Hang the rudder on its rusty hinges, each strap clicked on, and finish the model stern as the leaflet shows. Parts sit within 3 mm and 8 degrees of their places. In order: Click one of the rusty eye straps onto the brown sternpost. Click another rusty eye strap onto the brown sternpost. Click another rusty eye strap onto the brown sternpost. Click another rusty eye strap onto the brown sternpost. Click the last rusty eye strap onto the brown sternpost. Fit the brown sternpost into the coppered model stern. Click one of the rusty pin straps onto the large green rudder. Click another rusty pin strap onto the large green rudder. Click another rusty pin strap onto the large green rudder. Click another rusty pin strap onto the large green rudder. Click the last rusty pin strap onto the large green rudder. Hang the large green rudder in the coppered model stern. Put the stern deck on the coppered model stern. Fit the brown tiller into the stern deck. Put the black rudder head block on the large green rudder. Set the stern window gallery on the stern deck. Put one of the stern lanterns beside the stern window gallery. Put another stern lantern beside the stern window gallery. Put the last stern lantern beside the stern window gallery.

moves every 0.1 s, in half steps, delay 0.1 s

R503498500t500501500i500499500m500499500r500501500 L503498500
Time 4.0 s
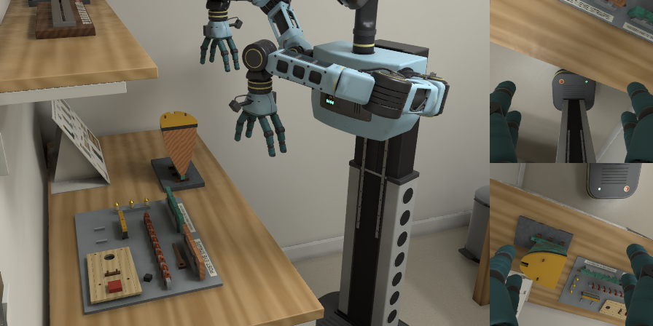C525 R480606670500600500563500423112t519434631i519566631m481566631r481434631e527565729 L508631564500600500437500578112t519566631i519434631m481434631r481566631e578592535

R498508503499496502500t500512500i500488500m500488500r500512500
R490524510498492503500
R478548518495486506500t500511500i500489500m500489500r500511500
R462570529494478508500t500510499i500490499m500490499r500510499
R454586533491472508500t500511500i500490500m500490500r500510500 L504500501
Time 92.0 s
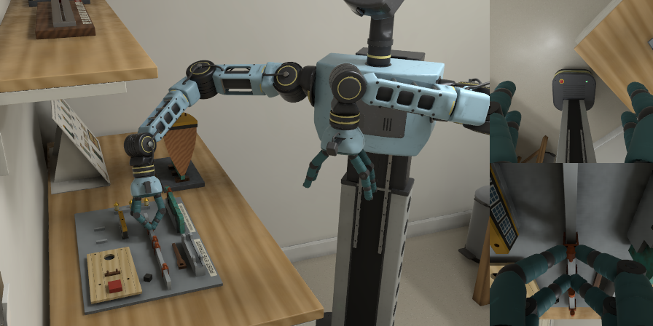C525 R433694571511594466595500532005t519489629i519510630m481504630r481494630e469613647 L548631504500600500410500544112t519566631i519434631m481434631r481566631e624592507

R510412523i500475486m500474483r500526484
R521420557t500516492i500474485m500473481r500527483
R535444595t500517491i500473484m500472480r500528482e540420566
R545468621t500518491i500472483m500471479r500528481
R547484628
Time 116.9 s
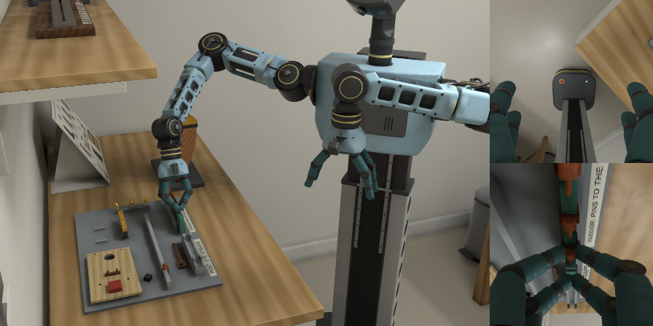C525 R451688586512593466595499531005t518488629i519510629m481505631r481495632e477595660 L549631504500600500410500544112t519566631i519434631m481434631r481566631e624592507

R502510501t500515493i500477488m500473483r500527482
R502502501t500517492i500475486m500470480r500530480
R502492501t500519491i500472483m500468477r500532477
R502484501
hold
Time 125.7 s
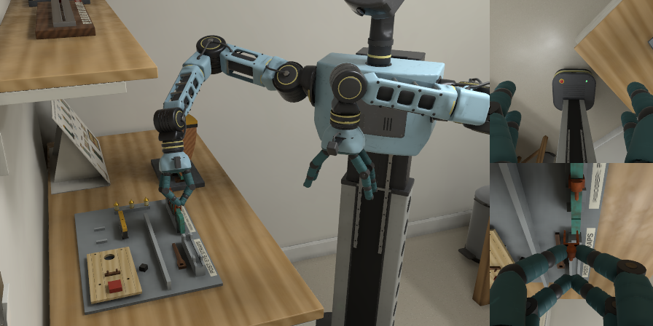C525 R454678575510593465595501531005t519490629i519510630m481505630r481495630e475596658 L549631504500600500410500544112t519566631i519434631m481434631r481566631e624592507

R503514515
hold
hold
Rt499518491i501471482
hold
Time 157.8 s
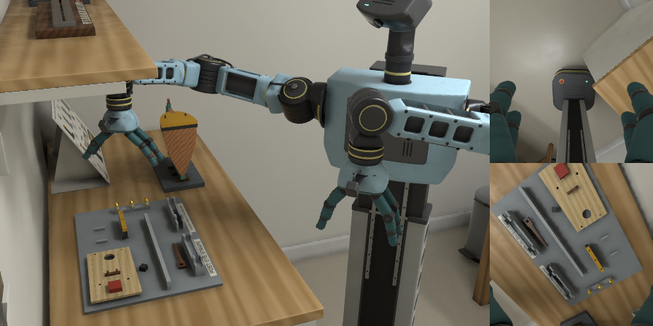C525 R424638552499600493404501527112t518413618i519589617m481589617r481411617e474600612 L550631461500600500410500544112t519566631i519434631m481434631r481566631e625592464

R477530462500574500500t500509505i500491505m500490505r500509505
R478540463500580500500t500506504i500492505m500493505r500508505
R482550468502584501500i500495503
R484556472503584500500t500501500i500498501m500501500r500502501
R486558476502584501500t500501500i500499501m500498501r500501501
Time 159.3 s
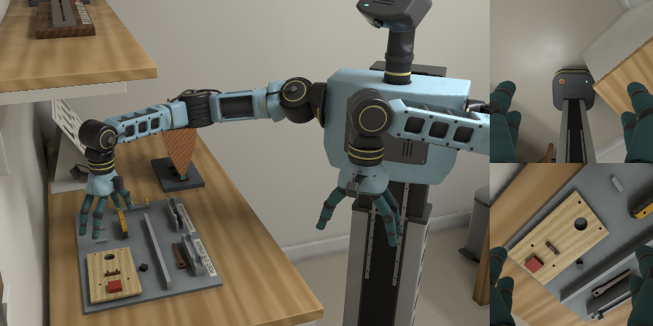C525 R413671537498600501543500590112t518427627i519573627m481573627r481426627e467619593 L550631461500600500410500544112t519566631i519434631m481434631r481566631e625592464

R499564494498584499500
R501560496500580500500
R502558497500574500500
R501546498499560502500
R503534500497544500500
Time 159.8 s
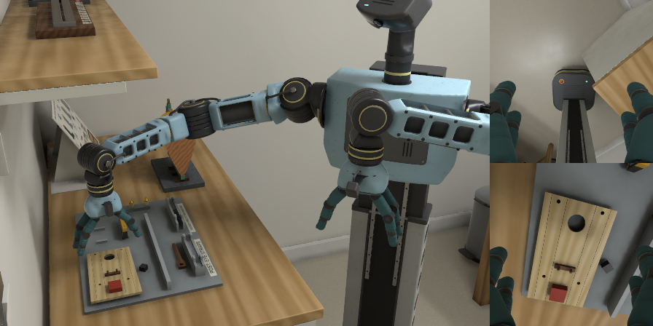C525 R412685536500600501587499550112t518427627i519573627m481573627r481426627e468624588 L550631461500600500410500544112t519566631i519434631m481434631r481566631e625592464

R503518502499526502500
R504506501500512500500
hold
hold
hold
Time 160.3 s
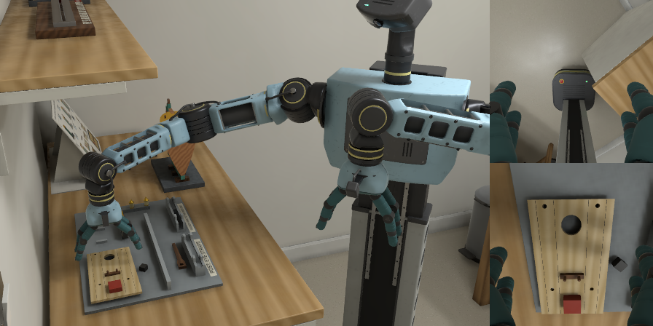C525 R412690536500600500595500531112t518427627i519573627m481573627r481426627e468626588 L550631461500600500410500544112t519566631i519434631m481434631r481566631e625592464

R503498502
R503508502
R503524502
R504538501497498500500
R503546502
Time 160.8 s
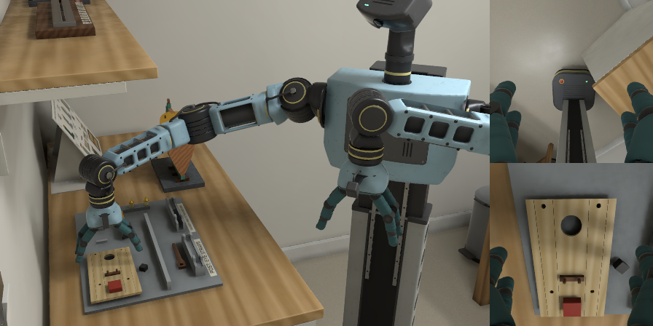C525 R412692535500600500595500531112t518427627i519573627m481573627r481426627e468626587 L550631461500600500410500544112t519566631i519434631m481434631r481566631e625592464

R503548502
R503546502
R503534500
R503520500
hold
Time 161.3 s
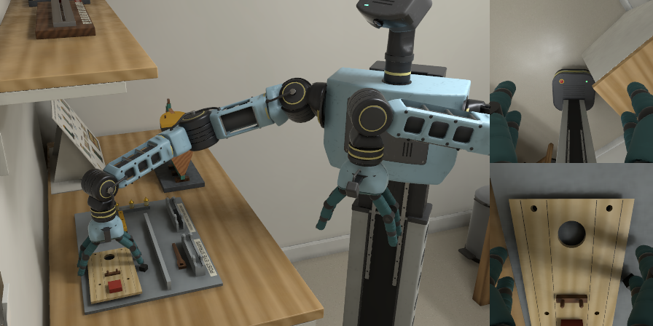C525 R412701535501600499595500532112t518427627i519573627m481573627r481426627e469630585 L550631461500600500410500544112t519566631i519434631m481434631r481566631e625592464

R503502502
R503500502
Rm500497502
Rm500496502
Rt500503503i500492504m500492505r500508504
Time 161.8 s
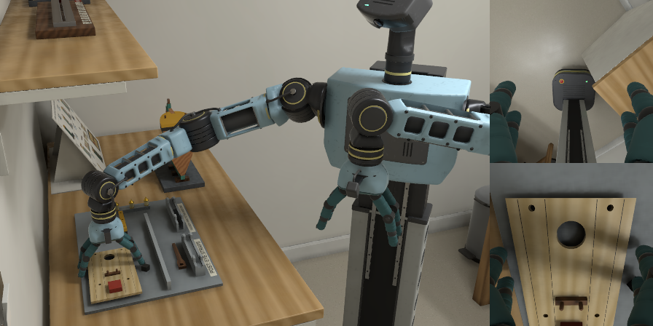C525 R413702535501600499595499532112t518427627i519573627m481576626r481426627e469630585 L550631461500600500410500544112t519566631i519434631m481434631r481566631e625592464

Rt500509505i500487504m500485506r500513504
Rt500510504m500485505
Rt500506502i500495501r500505501
Rt500506500
Rt500506502i500489503m500491504r500511503
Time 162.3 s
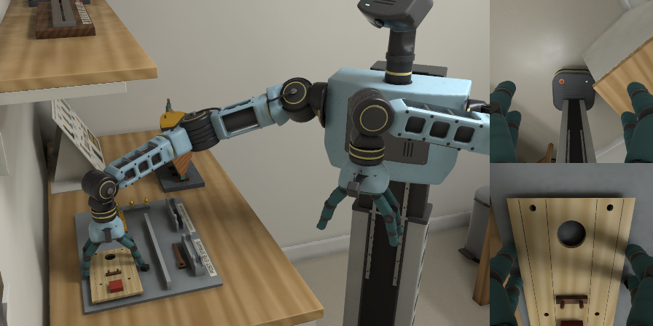C525 R413701536502600499595499532111t518436631i519564631m481571627r481436631e469630585 L550631461500600500410500544112t519566631i519434631m481434631r481566631e625592464

Rt500515504i500473505m500477508r500527505
Rt500524504i500457503m500461508r500541503
R501500498t500524504i500455503m500459508
R501492498t500521503i500452502m500464506
R500480500t500518503i500461504m500470505r500533502
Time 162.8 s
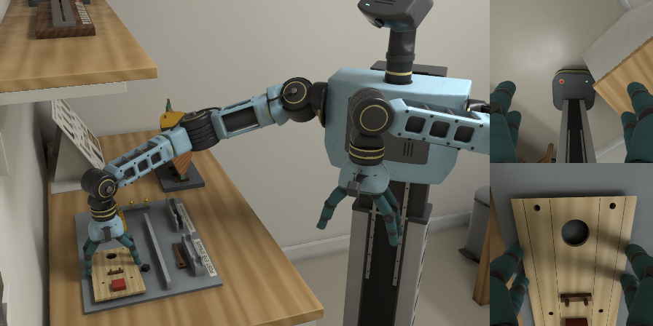C525 R413700536502600499595498532096t518446634i519559632m481559632r481446634e469630584 L550631461500600500410500544112t519566631i519434631m481434631r481566631e625592464

R499464504t500514500i500470499m500478503r500527499
R501442511t500507498i500483498m500491502r500516498
R502414530t500481496i500526496m500522496r500474496
R503392551t500478496m500525495
R504400556
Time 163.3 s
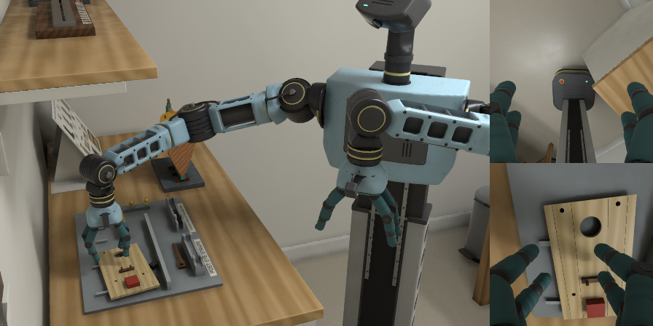C525 R412689538500600499595500532072t518452634i519540634m481545636r481460634e468626589 L550631461500600500410500544112t519566631i519434631m481434631r481566631e625592464

R504434541
hold
R502492507501500498500
hold
hold
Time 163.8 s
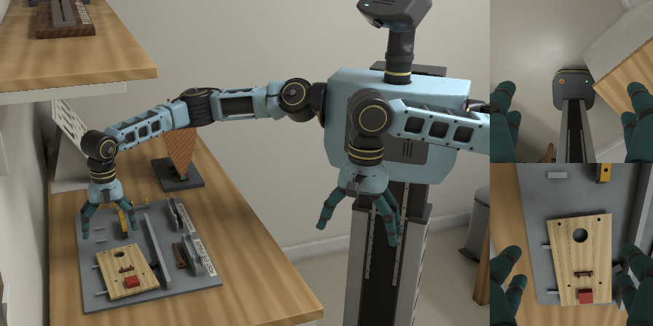C525 R412679544500600499595500532104t518440631i519560631m481560631r481440631e468618597 L550631461500600500410500544112t519566631i519434631m481434631r481566631e625592464

hold
R511508499t500492499i500508499m500508499r500492499
R518522494t500485495i500514495m500514495r500485495
R527538488500498500500i500513495m500513495
R531546486500496500500
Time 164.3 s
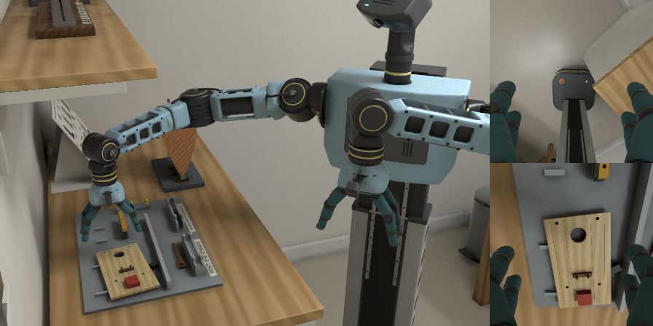C525 R413681544500600500595500532112t518433630i519566630m481566630r481434630e468618597 L550631461500600500410500544112t519566631i519434631m481434631r481566631e625592464

R533544487
R526534490
R516520495
hold
hold
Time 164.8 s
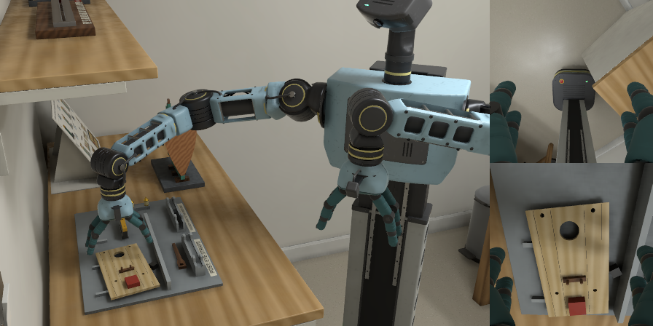C525 R418689541500600500594500534112t518425626i519574626m481574626r481426627e469620597 L550631461500600500410500544112t519566631i519434631m481434631r481566631e625592464

hold
R504498501
hold
R504506501
R502524501502500501500
R502540501
R502548501
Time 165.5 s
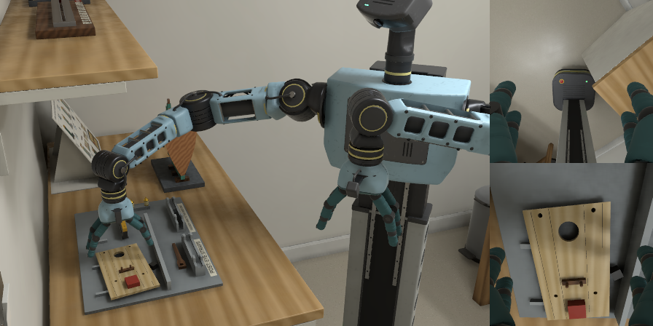C525 R418692541500600500594500534112t518425626i519574626m481574626r481425627e469620597 L550631461500600500410500544112t519566631i519434631m481434631r481566631e625592464

R503548500
R504546501
R504536501
R503520502
hold
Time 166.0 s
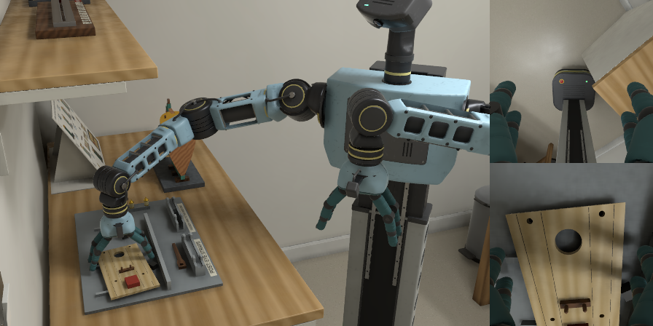C525 R418701541500600501594500534112t518425626i519574626m481574626r481425627e469625595 L550631461500600500410500544112t519566631i519434631m481434631r481566631e625592464

hold
hold
Rt500505503i500495503m500494503r500508504
Rt500511505i500489505m500488505r500514505
Rt500511505r500514504
Rt500510503i500490503m500490503r500505502
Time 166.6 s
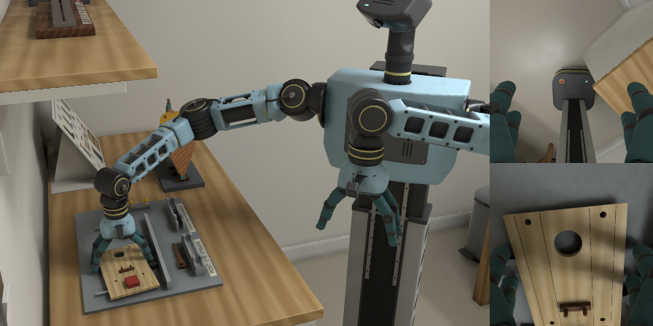C525 R418702541500600501594500534112t518430628i519571628m481570628r481431629e469625594 L550631461500600500410500544112t519566631i519434631m481434631r481566631e625592464

Rt500504502i500496502m500496502r500502501
Rt500511503i500484504m500482505r500515504
Rt500520504i500470504m500467505r500531504
Rt500528504i500460503m500456504r500540503
R503498500i500461502m500456503r500540502
R503486500t500526504m500457503r500538502
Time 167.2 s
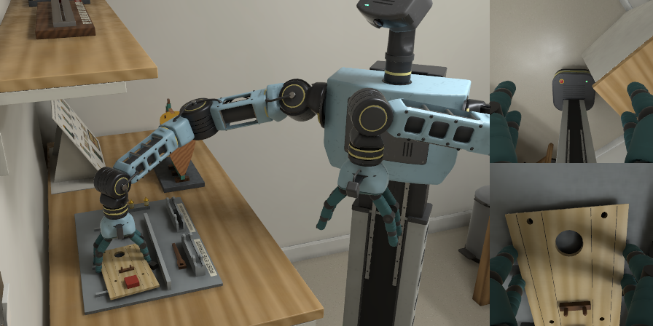C525 R418702541500600501594500534106t518438631i519560632m481564631r481439632e469625594 L550631461500600500410500544112t519566631i519434631m481434631r481566631e625592464

R503472502t500524504i500463503m500460504r500536503
R502448504i500464503m500461504r500535503
R503430510
R499410527t500523504i500466503m500462504r500534503
R498400549
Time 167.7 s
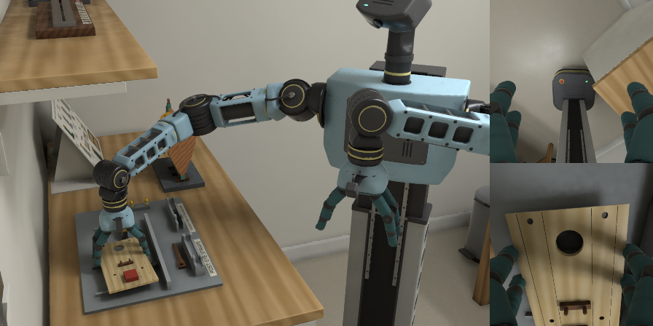C525 R418695541500600501594500534106t518438631i519560632m481564631r481440632e469622596 L550631461500600500410500544112t519566631i519434631m481434631r481566631e625592464

R494390569
R493386581t500522504m500463504r500533503
R492386588501502498500
R493386591
R496386590
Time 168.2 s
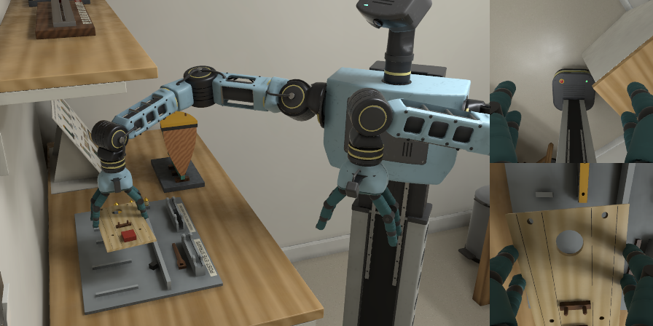C525 R417674554499600501594500534106t518438631i519561632m481564631r481440632e471604607 L550631461500600500410500544112t519566631i519434631m481434631r481566631e625592464

R498386590498502499500
R500386591
R503390594
R502398595e537460534
R503408594501502498500e535470530
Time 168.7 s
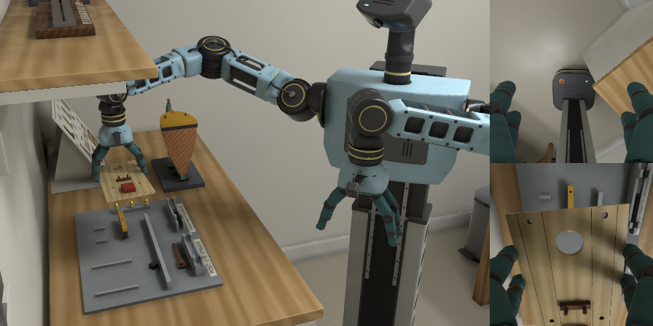C525 R416651573500600500595500533106t518438631i519561632m481564631r481440632e479587616 L550631461500600500410500544112t519566631i519434631m481434631r481566631e625592464

R503430581
R502452562
R502474540
hold
hold
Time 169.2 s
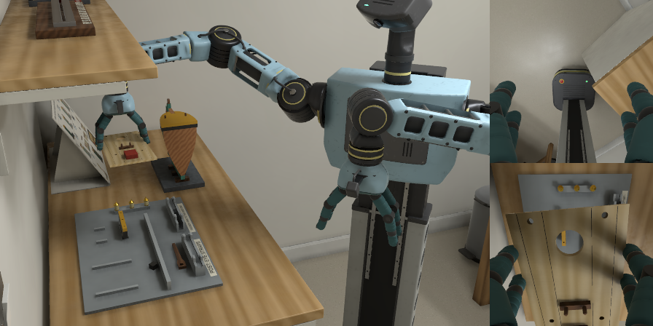C525 R416637588500600500595500532106t518438631i519561632m481564631r481440632e485582621 L550631461500600500410500544112t519566631i519434631m481434631r481566631e625592464

hold
hold
B498500500
B490498500
B479496500
B468493500
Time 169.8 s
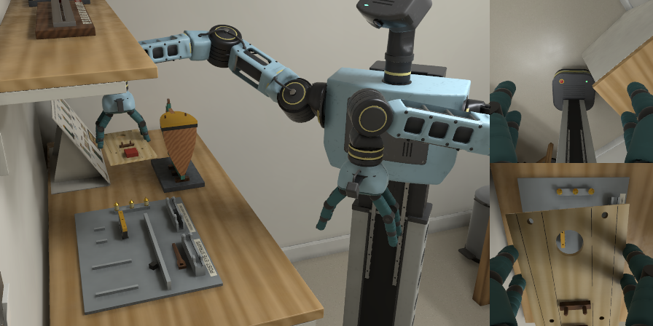C525 R416637589500600501595499532106t518438631i519561632m481564631r481440632e486582622 L550631461500600500410500544112t519566631i519434631m481434631r481566631e626592466

B458491500
B450490501
B443489501
B438488500
B434487500
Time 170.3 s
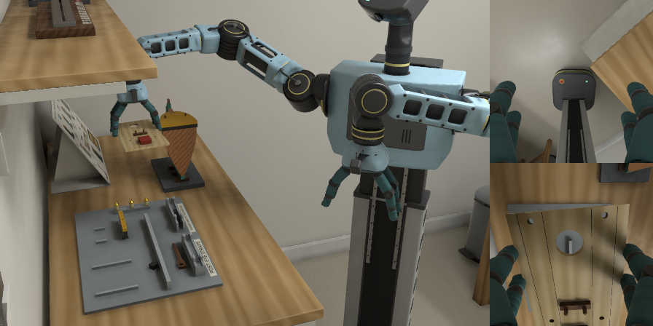C525 R422637613500600501595499532106t518438631i519561632m481564631r481440632e492582645 L556631485500600500410500543112t519566631i519434631m481434631r481566631e632591488

B433486501
B434486501
B437487500
B441488500
B447490500
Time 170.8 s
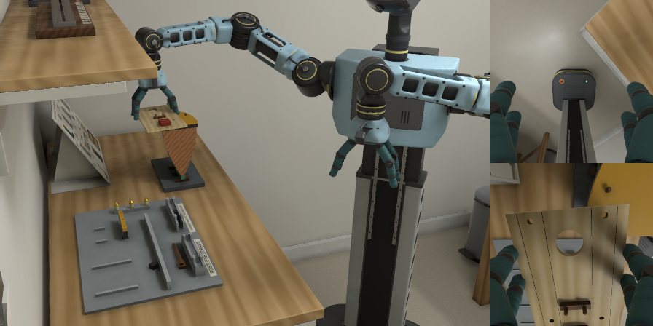C525 R431637647500600501595500532106t518438631i519561632m481564631r481440632e500582679 L565630520500600500410500543112t519566631i519434631m481434631r481566631e640592523

B455491500
B464493500
B475495501
B486497500
hold
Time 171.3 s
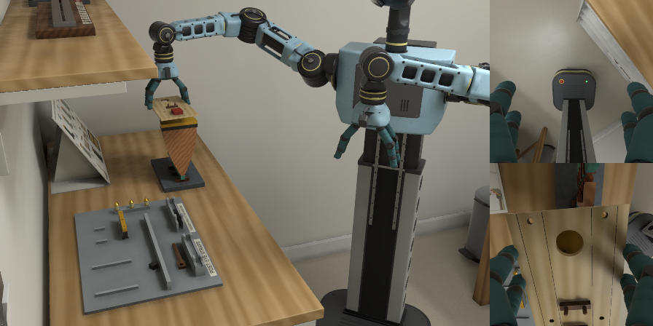C525 R437637669500600500595500532106t518438631i519561632m481564631r481440632e506582700 L571630542500600500410500543112t519566631i519434631m481434631r481566631e646592545

hold
hold
hold
hold
hold
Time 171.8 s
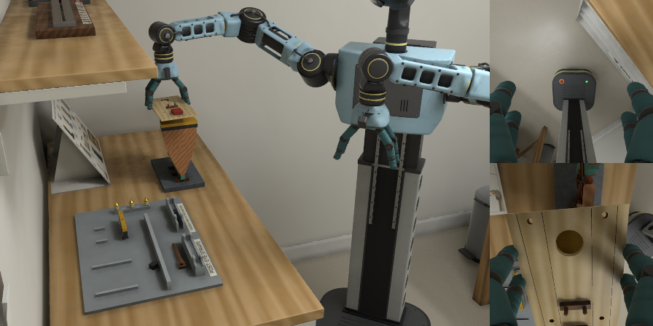C525 R436637669500600501595499532106t518438631i519561632m481564631r481440632e506582702 L571631541500600500410500543112t519566631i519434631m481434631r481566631e646592546

hold
hold
hold
hold
hold
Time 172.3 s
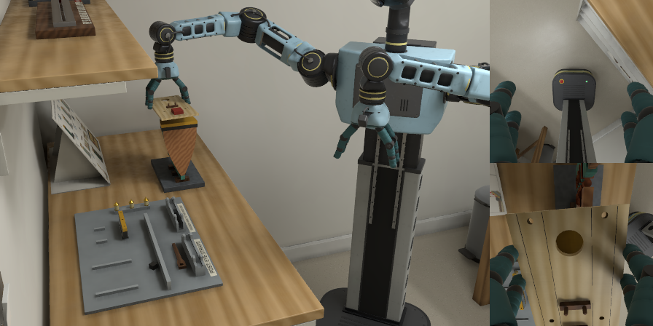C525 R436637669500600501595499532106t518438631i519561632m481564631r481440632e506582702 L571631542500600500410500543112t519566631i519434631m481434631r481566631e646592546

R503492515
R499488530497502500500
R499486553
R500490571
R501498580
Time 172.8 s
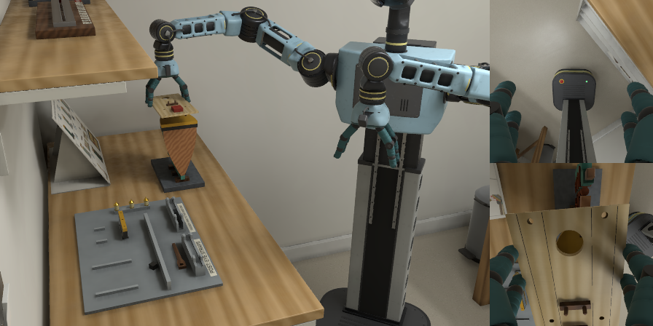C525 R436636672500600500595500532106t518438631i519561632m481564631r481440632e507582703 L571631542500600500410500543112t519566631i519434631m481434631r481566631e646592546

R503508578
R502512562
R503514545
R503508525
hold
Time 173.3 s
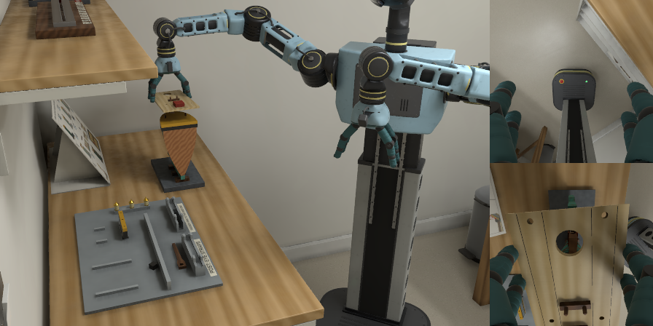C525 R436637687500600499595500531106t518438631i519561632m481564631r481440632e511582706 L571631542500600500410500543112t519566631i519434631m481434631r481566631e646592546

R504498505
hold
Rt500521504i501467503m501462504
hold
R503500500500502500500
R503504500500506500500
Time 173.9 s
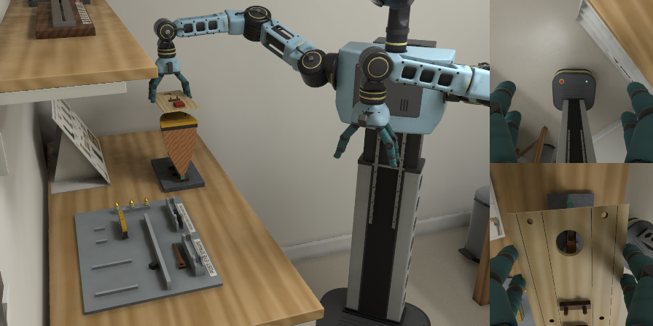C525 R436638689500600500595500531106t518438631i519561632m481564631r481440632e511582707 L571631542500600500410500543112t519566631i519434631m481434631r481566631e646592546

R503508500499510502500
R503514500499510502500
R503518500499508502500
R504522498
R503522500
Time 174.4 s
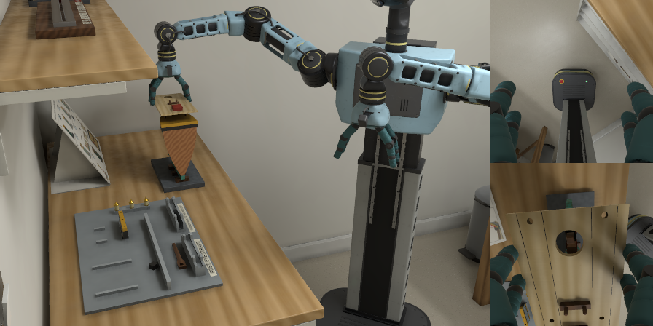C525 R436640689500600500597500526106t518438631i519561632m481564631r481440632e511582707 L571631542500600500410500543112t519566631i519434631m481434631r481566631e646592546

R504518501
R504512501
R504506501
hold
hold
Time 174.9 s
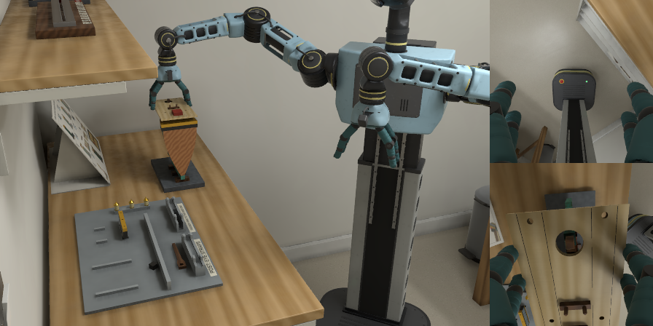C525 R436645689500600499597501525106t518438631i519561632m481564631r481440632e511583707 L571631542500600500410500543112t519566631i519434631m481434631r481566631e646592546

hold
R503500500498502499500
R503504500
R504508501
R503512502
R503512502
R504512501
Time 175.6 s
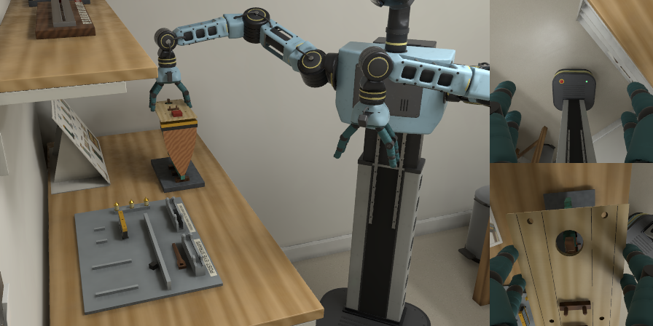C525 R436646689500600499597500525106t518438631i519560632m481564631r481440632e510583707 L571631542500600500410500543112t519566631i519434631m481434631r481566631e646592546

R504508501
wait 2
Rt500516504i501475504m501471505r501525504
Rt500505502i500492502m500491503r500508502
Rt500499500i500501500m500501500r500499500
Rt500497500i500503500m500503499r500497500
Rt500496499i500505499m500505498r500495499
Rt500490495i500511495m500509495r500489495
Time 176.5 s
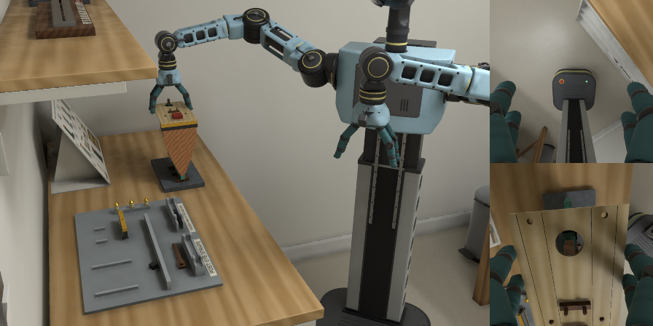C525 R436648689500600499597500524111t518435631i519563632m481566630r481437632e510584707 L571631542500600500410500543112t519566631i519434631m481434631r481566631e646592546

Rt500492496m500508496r500491496
Rt500495497i500507496m500504498
hold
Rr500499499
R503496500
R502486501
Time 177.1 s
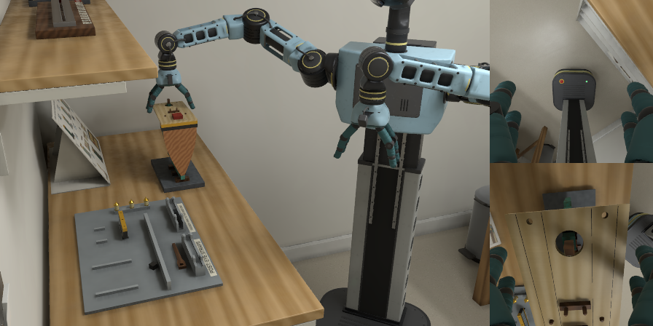C525 R436648689500600499597500525112t518427627i519573627m481573627r481427628e510584707 L571631542500600500410500543112t519566631i519434631m481434631r481566631e646592546

R503474500
R502460497498506499500
R502450491498512499500
R497448478494520498500
R493452467491528498500
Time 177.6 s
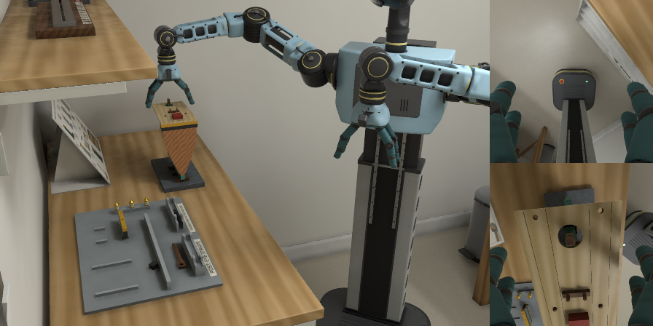C525 R436642688501600498598500522112t518427627i519573627m481573627r481427627e510582707 L571631542500600500410500543112t519566631i519434631m481434631r481566631e646592546

R490462457490532500500
R489470456490532500500
R491480463493526499500
R494488472494518501500
R499494484497510500500
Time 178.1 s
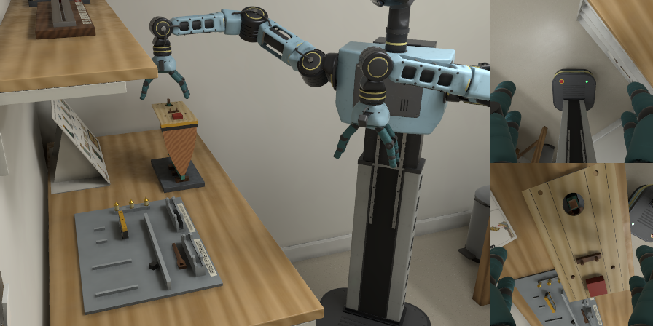C525 R433635680501600493600500501112t518427627i519573627m481573627r481427627e507582703 L571631542500600500410500543112t519566631i519434631m481434631r481566631e646592546

hold
hold
hold
hold
B503502500
B509507500
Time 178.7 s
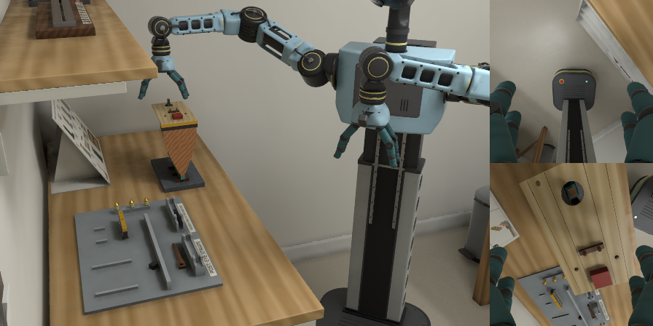C525 R433634678500600491600500497112t518427627i519573627m481573627r481427627e507582703 L571631542500600500410500543112t519566631i519434631m481434631r481566631e646592546

B516512500
R505496494500500500500 B523517500
B530521500
B535525500
B540529500
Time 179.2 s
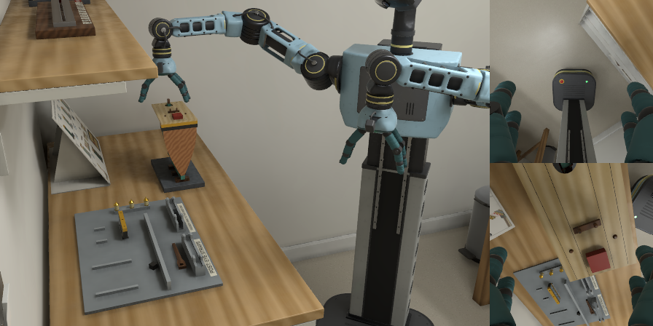C525 R435634667500600491600499497112t518427627i519573627m481573627r481427627e509582691 L573631531500600500410500543112t519566631i519434631m481434631r481566631e649592534

B545533500
B550536500
B553538500
B555540500
B557541501
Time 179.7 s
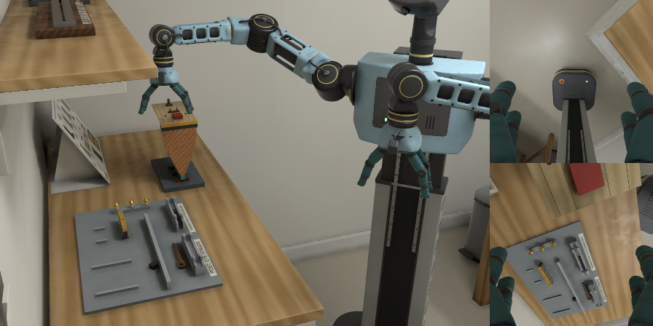C525 R439634640500600491600499497112t518427627i519573627m481573627r481427627e514582661 L578631505500600500410500543112t519566631i519434631m481434631r481566631e654592504

B559542501
B559543500
B559543500
B558541500
B555540500
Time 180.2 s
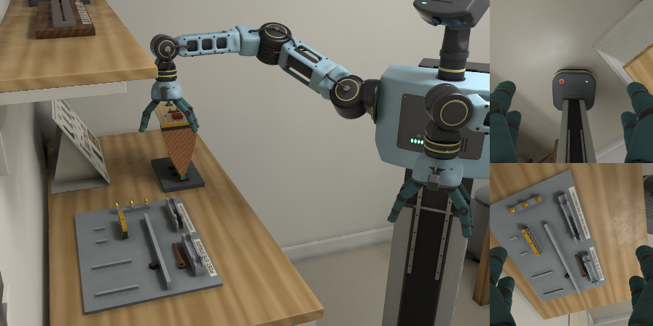C525 R447634599500600491600499497112t518427627i519573627m481573627r481427627e521582624 L585631463500600500410500543112t519566631i519434631m481434631r481566631e661592467

B552538500
B549535500
B545532500
B540529500
B535525500
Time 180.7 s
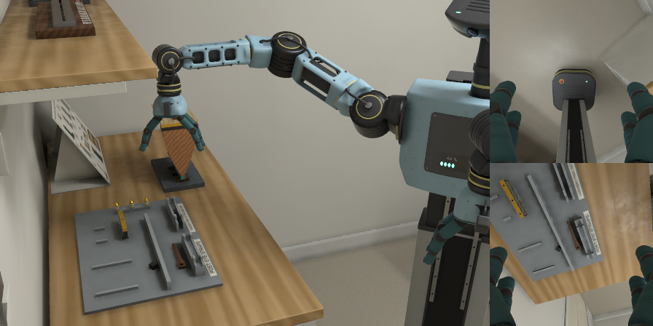C525 R453634565500600491600499497112t518427627i519573627m481573627r481427627e527582591 L591631430500600500410500543112t519566631i519434631m481434631r481566631e666592434

R503498502 B529521500
B523517500
B516512500
B509506500
hold
